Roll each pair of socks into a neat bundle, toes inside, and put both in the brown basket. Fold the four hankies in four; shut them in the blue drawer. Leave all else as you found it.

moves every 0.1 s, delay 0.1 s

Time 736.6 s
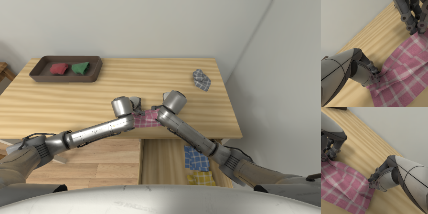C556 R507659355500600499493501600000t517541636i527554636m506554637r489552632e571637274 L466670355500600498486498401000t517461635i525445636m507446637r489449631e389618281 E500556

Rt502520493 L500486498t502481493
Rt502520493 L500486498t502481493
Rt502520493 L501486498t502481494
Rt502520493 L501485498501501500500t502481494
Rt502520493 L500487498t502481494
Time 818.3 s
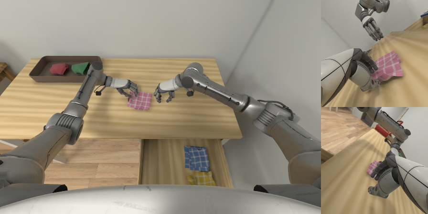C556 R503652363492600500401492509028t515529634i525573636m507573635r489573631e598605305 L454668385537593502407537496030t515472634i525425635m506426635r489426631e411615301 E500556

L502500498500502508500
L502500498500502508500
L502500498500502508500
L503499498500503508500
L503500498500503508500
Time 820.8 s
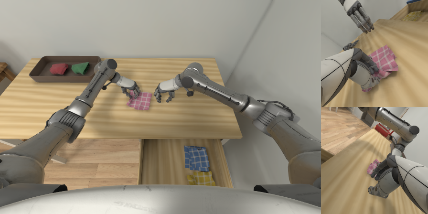C556 R503652363492600500401492509028t515529634i525573636m507573635r489573631e598605305 L455670385507600500400507503017t516464634i525431635m506431635r489436631e412613303 E500556

Lt500501500
hold
L500500498
L500501498
L501501499i500499500
L501501499
hold
L500501499
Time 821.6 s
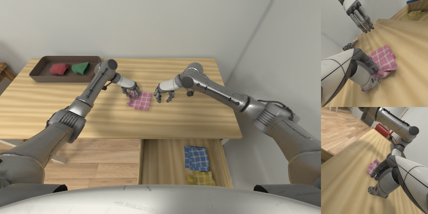C556 R503652363492600501401492509028t515529634i525573636m507573635r489573631e598605305 L455671385507600500400507503017t516464633i525430635m506431635r489436631e412614304 E500556

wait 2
Lt500499500i500501500
L501501498t500495499i500504499m500502499
Lt501490498i499506499m500503499
Lt501489497i499507498m500504499
Lt500491497
L501500499t500495498i500503499r500501500
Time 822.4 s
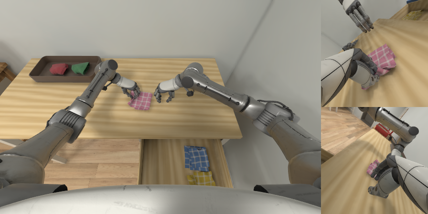C556 R503652363492600500401492509028t515529634i525573636m507573635r489573631e598605305 L455671384507600500400507503001t518454631i524437633m506435634r489436631e413614303 E500556

Lt499497499m500502500
L500500499t499497499
L500501499t499497499i500502500r500501500
Lt499496499r500502500
Lt499496499
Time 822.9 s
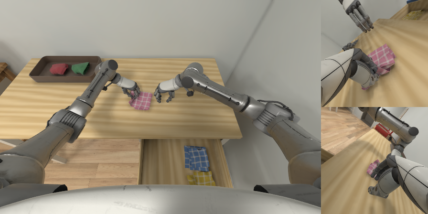C556 R503652363492600501401491509028t515529634i525573636m507573635r489573631e598605305 L455672385507600500400507503001t518454631i524438634m506436634r489437631e413614304 E500556

Lt499496499i500503500m500502500
Lt499496499
Lt499495498i499503499r500501500
L501502498t500495498i499504498m500503499
L501501498t500494498i499504499r500501500
Lt500494498
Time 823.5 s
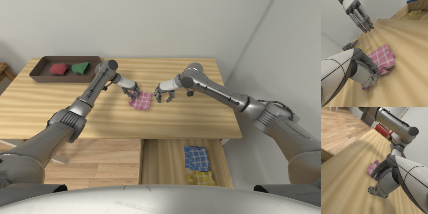C556 R503652363492600501401491509028t515529634i525573636m507573635r489573631e598605306 L455671385507600500400507503000t518454631i524438634m506437634r489439631e413614304 E500556

L501501499t500494498
Lt500494498
L502501498t500494498r500501500
Lt500494498
Lt500494498
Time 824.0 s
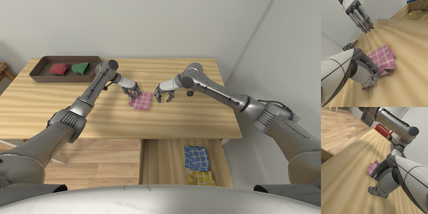C556 R503652363492600501401492509028t515529634i525573636m507573635r489573631e598605306 L456671385507600500400507503000t518454632i524439634m506437634r489440631e413614304 E500556

Lt500494498
Lt500494498
Lt500494498
L501501499t500494498m500503499
Lt500494498
Lt500494498
L501501498t500494498
Lt500493498
Lt500493498
L500499499t500493498
L501497498t500493497i500505498
L501496498500501501500t500494497r500501500
L501491498t500494498m500502500
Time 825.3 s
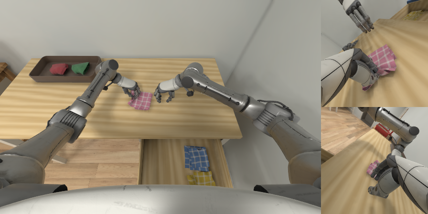C556 R503652363492600500401492509028t515529634i525573636m507573635r489573631e598605305 L456671384507600500400507504000t518453632i524438635m506439634r489440631e413614303 E500556

L502487498499501501500t500494498
L503486497499501502500t500494498
L503486497500501502500t500494498
L504486498500501502500t500494498
L505487498500501502500t500494498
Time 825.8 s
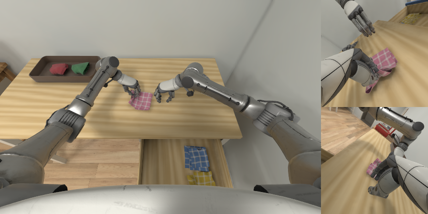C556 R503652363492600500401492509028t515529634i525573636m507573635r489573631e598605305 L457665383504600499400504506000t518453632i525438634m507440634r489441631e412613304 E500556

L507487497500502502500t500494498
L507488497500502502500t500494498
L506490498500501502500t500494498
L505493498t500493497i499506498r500501500
L503496498t500493497
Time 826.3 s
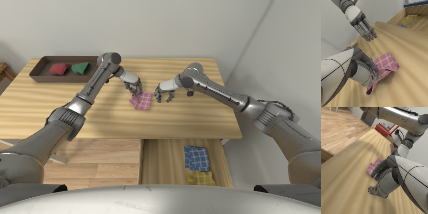C556 R503652363492600500401491509028t515529634i525573636m507573635r489573631e598605305 L460659383500600499400500508000t518452632i525438634m507440634r489441631e412612305 E500556

L501498499500501500500t500494497
Lt500494497
Lt500494498
Lt500493498
R501498499 L500498498t500493498
R506497499500503500500 L502496498t500493498
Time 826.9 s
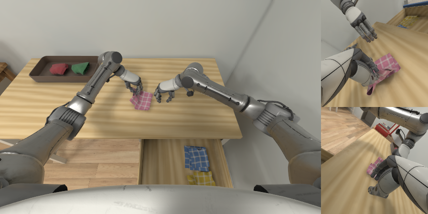C556 R503652363492600500401491509028t515529634i525573636m507573635r489573631e598605305 L461658383500600499400500509000t518453632i525438635m507440634r489442631e412612305 E500556

R511494499500506500500 L505493498501500500500t500493497m500502499
R518492500501509501500 L508489498t500493497
R524490500501512501500 L509487497t500493497i499507498
R526489500500513500500 L510485497t500493498
R526489501500514500500 L510485497t500493498
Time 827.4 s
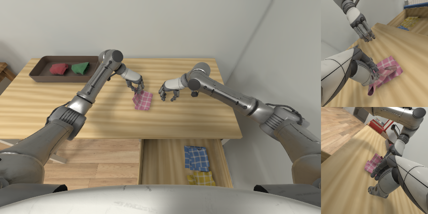C556 R512648364491600503403491524028t515529634i525573636m507573635r489573631e607605299 L464654382500600500400500509000t518452632i525438635m507440634r489442631e413611306 E500556

R525489502500514501500 L509484497500501500500t500493498
R525489502500514501500 L508484497t500492497r500501500
R525490502500514500500 L507484497t500492497
R525490501501514500500 L507483497t500492497
R524489502501514500500 L506483497t500492497
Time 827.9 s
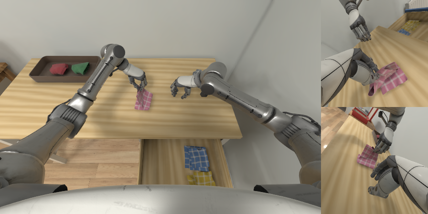C556 R526642365491599505414489549028t515529634i525573636m507573635r489573631e616606290 L469645381500600500400500510000t518452632i525438635m507440634r489443631e414610307 E500556

R523491502501515500500 L505484497500500499500t500492497
R524491503501516500500 L504484497t500492497
R523490503501515501500 L504484497500500499500t500492497
R522491503501515500500 L504483497t500492497
R522491504501515500500 L503483497500500499500t500492497
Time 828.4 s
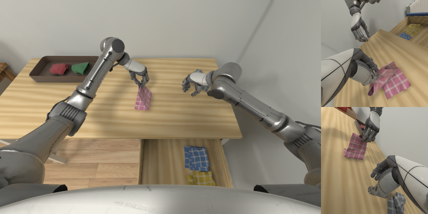C556 R539637368491599509431487572028t515529634i525573636m507573635r489573631e620608281 L472637380501600500400501510000t518452632i525438635m507440634r489443631e414608309 E500556

R522491504501516500500 L503483497t500492497
R522492503500516500500 L504482497500500498500t500492497
R522492504501515500500 L504482496t500492497
R522493504501515500500 L503482495t500492497
R521494503501515500500 L504481493500500499500t500492497
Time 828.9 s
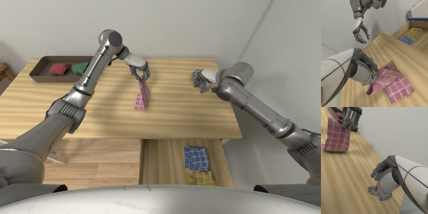C556 R552633371494599512455486588028t515529634i525573636m507573635r489573631e621611276 L474627379503600500401503510000t518452632i525438635m507440634r489443631e413606311 E500556

R521494503501515500500 L504480492500500498500t500492497
R520494503501516500500 L504480491499500498500t500493497
R520494503502516500500 L503480489499499498500t500493497
R520496503502515499500 L503479488500499498500t500492497e495496501
R519495503501515499500 L504479487500500498500t500492497e489492502
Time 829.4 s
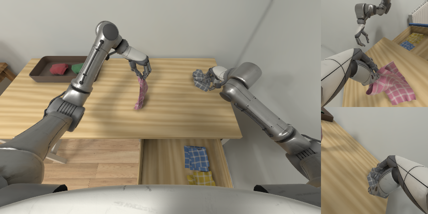C556 R564630373497599516483484597028t515529634i525573636m507573635r489573631e619614272 L476617374506600500401506509000t518452632i525438635m507440634r489443631e412605311 E500556

R515496502501512499500 L503483489499500498500t500492497e491493502
R510497502501509500500 L501488491t500492497
R505498501 L500493495500500499500t500492497
Lt500492497
R500499499500500499500 Lt500492497
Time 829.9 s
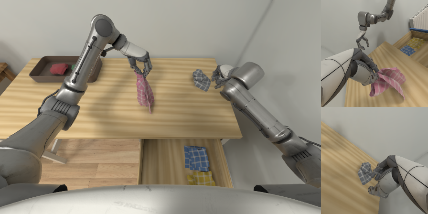C556 R570629375499598518500482598028t515529634i525573636m507573635r489573631e618616272 L478610371508600500401508509000t518452632i525438635m507440634r489443631e409604311 E500556

Lt500492497
Lt500492497
R499499498 Lt500492497
Lt500492497
Lt500492497
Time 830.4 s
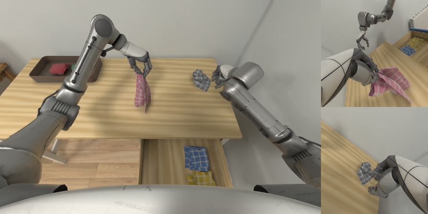C556 R571629374500598517500483598028t515529634i525573636m507573635r489573631e618616272 L478610371508600500401508509000t518452632i525438635m507440634r489443631e409604311 E500556

Lt500492497
Lt500492497
Lt500492497
Lt500492497
Lt500492497
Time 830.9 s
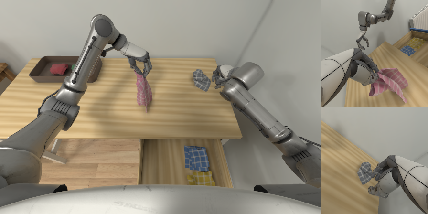C556 R571629374500598517500483598028t515529634i525573636m507573635r489573631e618616272 L478610371508600500401508509000t518452632i525438635m507440634r489443631e409604311 E500556

Lt500492497
Lt500492497
Lt500492497
Lt500492497
Lt500492497
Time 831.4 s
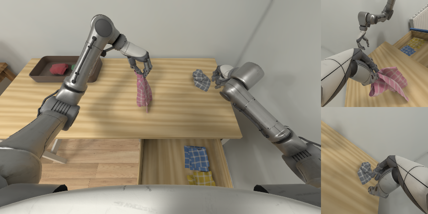C556 R571629374500598517500483598028t515529634i525573636m507573635r489573631e618616272 L478610371508600500401508509000t518452632i525438635m507440634r489443631e409604311 E500556

Lt500492497
Lt500492497
Lt500492497
Lt500492497
Lt500492497
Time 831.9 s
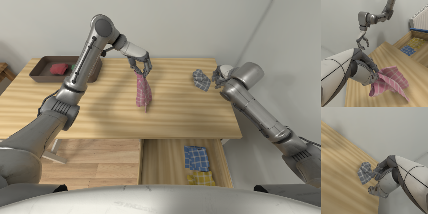C556 R571629374500598517500483598028t515529634i525573636m507573635r489573631e618616272 L478610371508600500401508509000t518452632i525438635m507440634r489443631e409604311 E500556

Lt500492497
Lt500492497
Lt500492497
Lt500492497
Lt500492497
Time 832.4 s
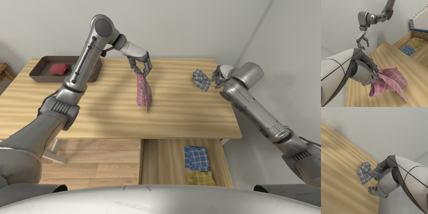C556 R571629374500598517500483598028t515529634i525573636m507573635r489573631e618616272 L478610371508600500401508509000t518452632i525438635m507440634r489443631e409604311 E500556

Lt500492497
Lt500492497
Lt500492497
Lt500492497
Lt500492497
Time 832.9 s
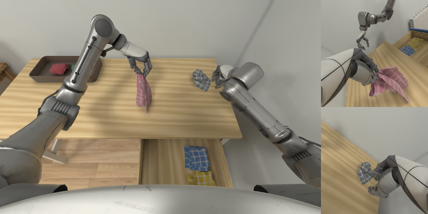C556 R571629374500598517500483598028t515529634i525573636m507573635r489573631e618616272 L478610371508600500401508509000t518452632i525438635m507440634r489443631e409604311 E500556

Lt500492497
L502499499500499500500t500492497
L506500500500499501500t500492497
L510502501500499502500t500492497
L514503502500498502500t500492497
L515504502500498503500t500492497
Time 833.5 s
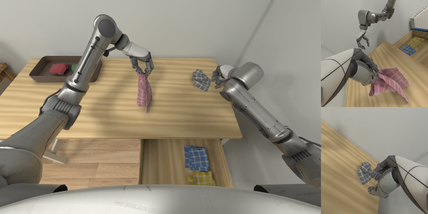C556 R571629374500598517500483598028t515529634i525573636m507573635r489573631e618616272 L481611371506600499400506507000t518452632i525438635m507440634r489443631e412603313 E500556

L515504502501498503500t500492497
L515505502501498502500t500492497
L516506501500498502500t500492497
L515506502500498502500t500492497
L514506502501498502500t500492497
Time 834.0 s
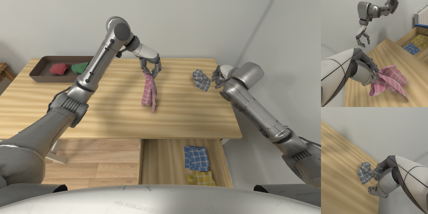C556 R570629374500598517500483598028t515529634i525573636m507573635r489573631e618616272 L490614373501600499400501503000t518452632i525438635m507440634r489443631e418603315 E500556

L514507501501499502500t500492497
L514507501501499502500t500492497
L514507502500499501500t500492497
L514508502500499501500t500492497
L513509501t500492497
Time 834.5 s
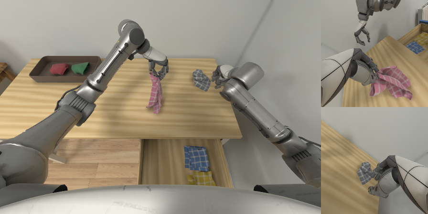C556 R570629374500598517500483598028t515529634i525573636m507573635r489573631e618616272 L498619375498600500400498501000t518452632i525438635m507440634r489443631e424603317 E500556

L512509501501499501500t500492497
L512509501t500492497
L512509501500500501500t500492497
L513509501500500501500t500492497
L513509501t500492497
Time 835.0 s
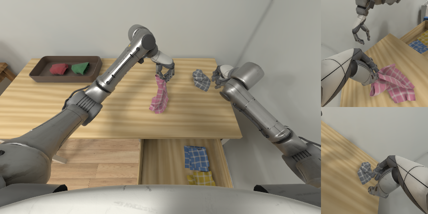C556 R570629374500598517500483598028t515529634i525573636m507573635r489573631e618616272 L505625376495600499400495500000t518452632i525438635m507440634r489443631e430603317 E500556

L512509500501500501500t500492497
L511510500t500492497
L511510501t500492497
L512510501t500492497
L512510500t500492497e506495504
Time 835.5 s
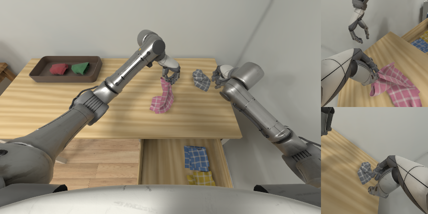C556 R570629374500598517500483598028t515529634i525573636m507573635r489573631e618616272 L512630377494600500400494500000t518452632i525438635m507440634r489443631e435603317 E500556

L511510500500500501500t500492497e503492505
L510510501t500492497e504492506
L512511501t500492497e504492505
L511511501t500492497e505493504
L510510501t500492497e508497502
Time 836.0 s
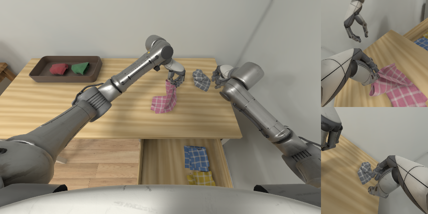C556 R570629374500598517500483598028t515529634i525573636m507573635r489573631e618616272 L519637378493600500400493500000t518452632i525438635m507440634r489443631e437600320 E500556

L510511500t500492497e511500500
L510511500t500492497
L509509500t500492497
L507507499t500492497
L503504499t500492497
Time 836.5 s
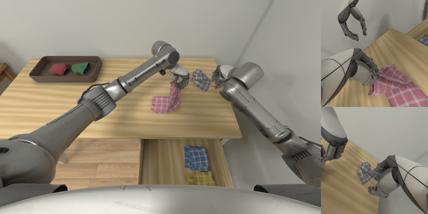C556 R570629374500598517500483598028t515529634i525573636m507573635r489573631e618616272 L524643379493600500400493500000t518452632i525438635m507440634r489443631e442600320 E500556

Lt500492497
Lt500492497
Lt500492497
Lt500492497
Lt500492497
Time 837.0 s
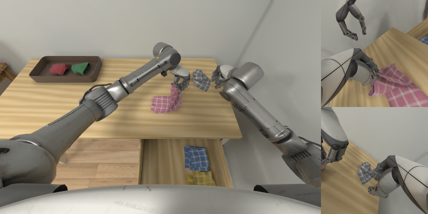C556 R570629374500598517500483598028t515529634i525573636m507573635r489573631e618616272 L525644379493600500400493500000t518452632i525438635m507440634r489443631e443600320 E500556

Lt500492497
Lt500492497
Lt500492497
Lt500492497
Lt500492497
Lt500492497
L499499499t500492497
R501497501 L500500499500499500500t500492497
R504496503 L503501499t500492497
R507494505 L505503499500499501500t500492497
R509493506 L507504499t500492497
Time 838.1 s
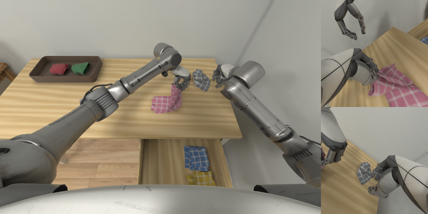C556 R572628376500598517500483598028t515529634i525573636m507573635r489573631e619614273 L527645379492600500400492499000t518452632i525438635m507440634r489443631e444600320 E500556

R509493507 L508505499501499501500t500492497
R509493507 L507506498501499501500t500492497
R509492506 L507506498500499501500t500492497
R509492506 L508506499500498501500t500492497
R509492507 L509508499500498502500t500492497
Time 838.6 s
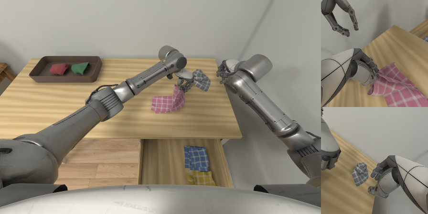C556 R578625380500598517500483598028t515529634i525573636m507573635r489573631e621611275 L531649379490600499401490496000t518452632i525438635m507440634r489443631e449600319 E500556

R509493507 L509509498500498502500t500492497
R509493506 L508509499500498502500t500492497
R508493506 L508510499501498502500t500492497
R508493506 L508510499501498502500t500492497
R507493505 L507510498500498501500t500492497
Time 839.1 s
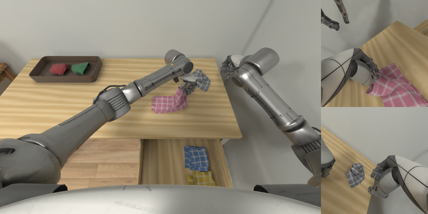C556 R583621384500599517500483599028t515529634i525573636m507573635r489573631e623608277 L536655379486599499401486493000t518452632i525438635m507440634r489443631e456599318 E500556

R505495504 L507510498500498501500t500492497
R505496504 L507511499500498501500t500492497
R504496504 L507511499500498501500t500492497e513493501
R504496503 L506511499501498501500t500492497e509491503
R503496503 L505511498501498501500t500492497e509490503
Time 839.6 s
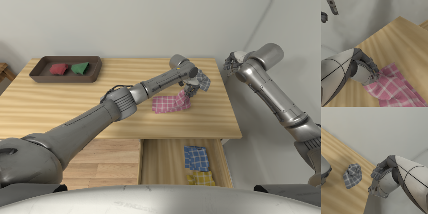C556 R586620387500598517500483598028t515529634i525573636m507573635r489573631e623606279 L540662379483599498402483489000t518452632i525438635m507440634r489443631e462597318 E500556

R502497502 L505510498500498500500t500492497e510490503
R501498501 L504509498500498500500t500492497e510493502
R500498500 L502505499t500492497e508495501
L500501499t500492497e506496500
R499498499 Lt500492497e504497500
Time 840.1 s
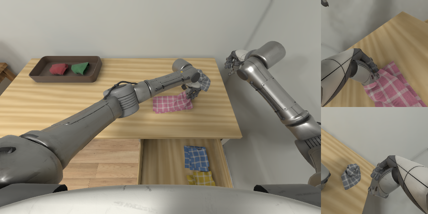C556 R587619388500598517500483598028t515529634i525573636m507573635r489573631e623605280 L542666379483598498403483486000t518452632i525438635m507440634r489443631e464594319 E500556

Lt500492497
Lt500492497
L499499498t500492497
R499499499 Lt500492497
R498499499 Lt500492497
Lt500492497
Lt500492497
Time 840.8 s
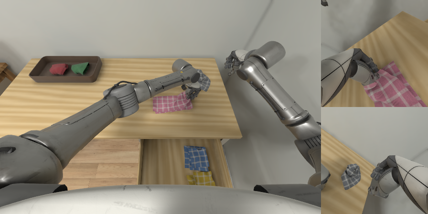C556 R587619388500598517500483598028t515529634i525573636m507573635r489573631e623605280 L542666379483598498402483486000t518452632i525438635m507440634r489443631e464594319 E500556

R498498498 Lt500492497
Lt500492497
R499499499 Lt500492497
L499499497t500492497
Lt500492497
L500500496500501499500t500492497e501495502
